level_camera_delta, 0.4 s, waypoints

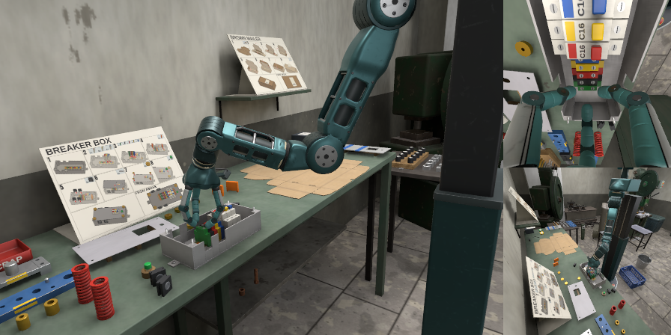R -159 358 796, -15 98 -15, 36 -9 -93, 31, tips 0 -29 152, 24 14 151, -13 8 148. Base. Camera 433, -1 27 96, 100 6 0

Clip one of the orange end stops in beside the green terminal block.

R488457550502498497537t500486501i513507501m477513505 B500500500
